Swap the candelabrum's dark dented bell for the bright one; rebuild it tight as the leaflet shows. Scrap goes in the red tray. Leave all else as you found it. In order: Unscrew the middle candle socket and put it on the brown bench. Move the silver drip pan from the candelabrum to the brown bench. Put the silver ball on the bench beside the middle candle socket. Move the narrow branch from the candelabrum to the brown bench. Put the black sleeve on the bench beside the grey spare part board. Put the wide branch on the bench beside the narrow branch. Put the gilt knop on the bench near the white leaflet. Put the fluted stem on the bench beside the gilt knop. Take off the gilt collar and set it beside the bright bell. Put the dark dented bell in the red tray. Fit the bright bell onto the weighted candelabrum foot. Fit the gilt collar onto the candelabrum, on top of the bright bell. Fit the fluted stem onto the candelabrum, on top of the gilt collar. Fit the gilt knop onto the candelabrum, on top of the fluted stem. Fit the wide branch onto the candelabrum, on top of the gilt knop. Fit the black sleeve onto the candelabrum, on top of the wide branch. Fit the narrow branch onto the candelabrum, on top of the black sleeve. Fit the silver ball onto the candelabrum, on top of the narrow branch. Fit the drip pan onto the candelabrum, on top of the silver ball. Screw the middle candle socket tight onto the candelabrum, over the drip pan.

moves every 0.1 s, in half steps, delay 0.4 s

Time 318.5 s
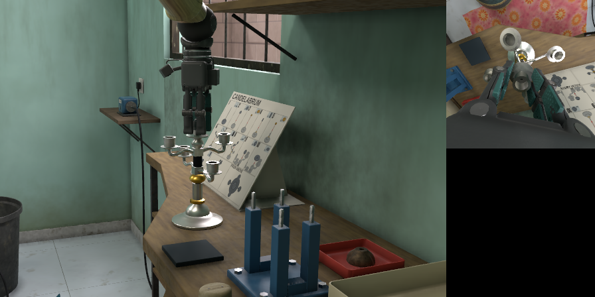C511 R485547568500600500512500599038e441440467

R500500500498388501500
R500500500498388501500e544548475
R499502503500388500500
R498502501501390502500e537548480
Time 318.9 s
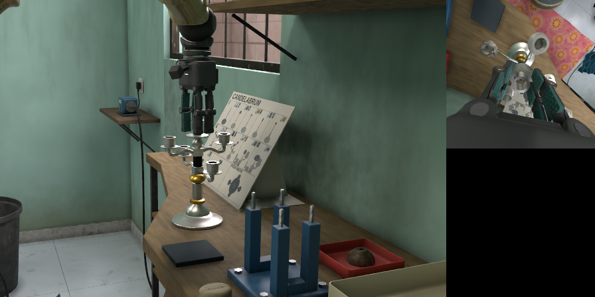C511 R485547568500600500434500575038e453449459

R498500501498388501500
R500500500498388501500e533546485
R499500503500390500500
R500502500500390500500e529546487
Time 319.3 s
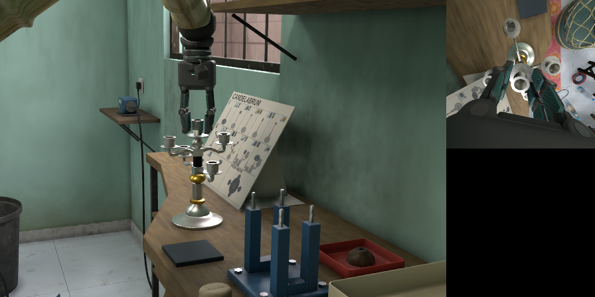C511 R485548568501600500400501502038e462458454

R500500500500394500500
R500500500498394501500e522540492
R498500501498392501500
R498502501498394501500e521540492
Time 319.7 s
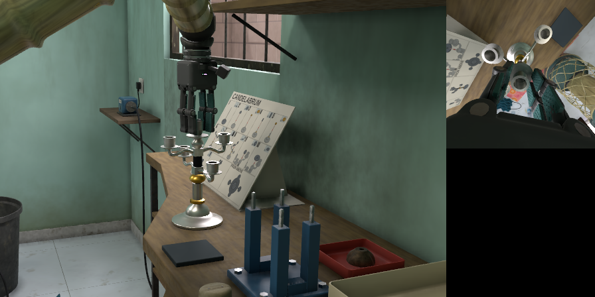C511 R485548568500600500439500421039e471470450

R500500500500394500500
R500500500500394500500e518536496
R498500501498394501479
R498500501500448500500
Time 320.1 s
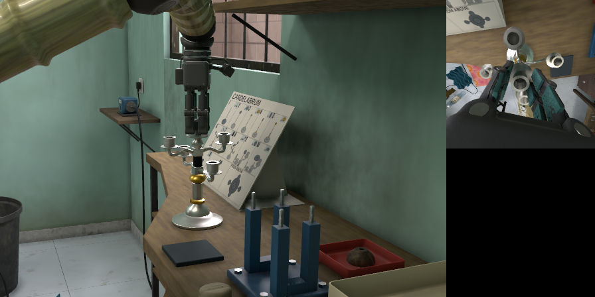C511 R485548568500600500514500401038e475479448

R500500500500534500500e496494501
R500500500500590500500
R500500500500606500500e484468504
R500500500500606500500
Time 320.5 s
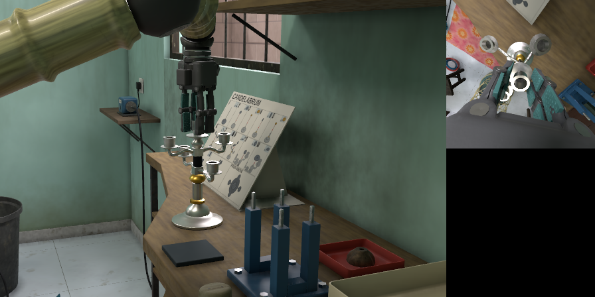C511 R485547568500600500574500432032e478484448

R500500500500608500500e482464504
R500500500502610499500
R500500500502608499500e481464505
R499500498500608500500
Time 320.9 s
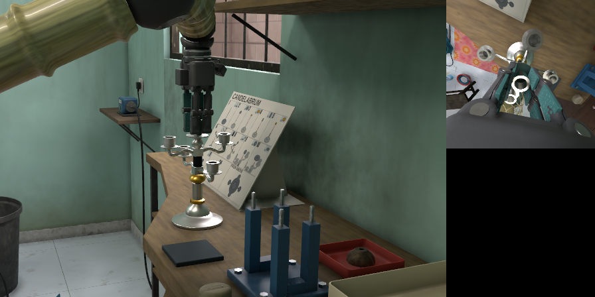C511 R485548568500600500527500404026e475478448

R499500498500608500500e476460509
R499500498499612498500
R499500498499612498500e470456516
R499500498500612500500
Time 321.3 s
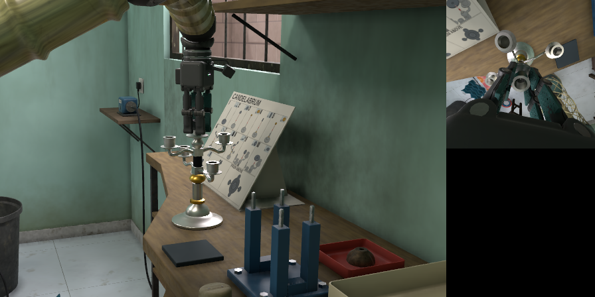C511 R485548568500600500449500414026e471470450

R499500498500612500500e466456517
R499500496499612498500
R499500496499612498500e459452522
R499500496499612498500
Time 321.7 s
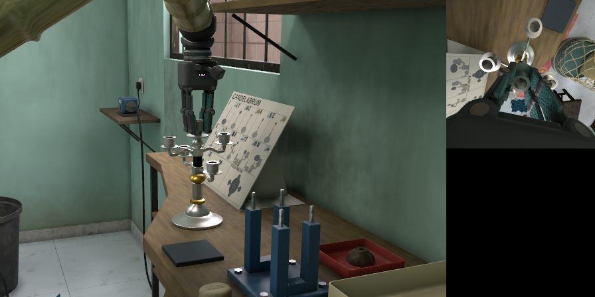C511 R485548568500600500405500469026e466463452

R499500496499612498500e452454531
R497500497499612498500
R497500497499612498500
R497500499499612498500e445458540
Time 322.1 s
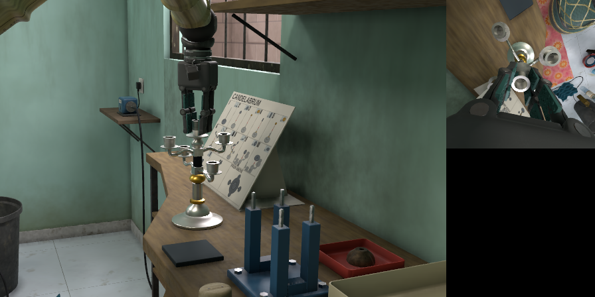C511 R485548568500600500419499558026e456451458

R497500499500614500500
R499500496500604500500
R499498496499578498500
R499498498499552498500e472484523
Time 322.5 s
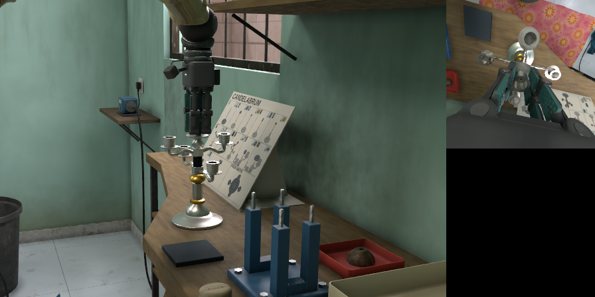C511 R485548568500600500477500597026e447444463

R499498498500540500490
R499498498500538500500
R497498499500540500500
R497498499500538500500
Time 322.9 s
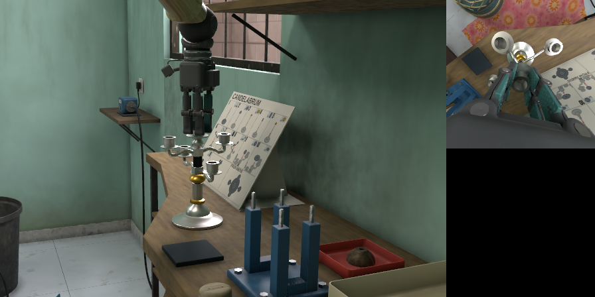C511 R485548568500600500550500586025e435437472

R500500500500494500500
hold
hold
R500498500500496500500
